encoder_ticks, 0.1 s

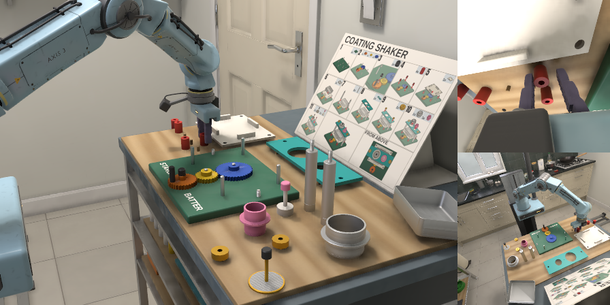R joints -21 62 14 65 -32 64 19, 641 310 899, 0 0 -100, 0 -100 0, 34. Torso joints 578. Camera 201 -891 1367, 36 85 -38, 92 -40 -2
1804,2752,2205,2787,1682,2776,2266,34,578

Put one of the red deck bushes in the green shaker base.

1803,2753,2205,2787,1683,2776,2267,1,578
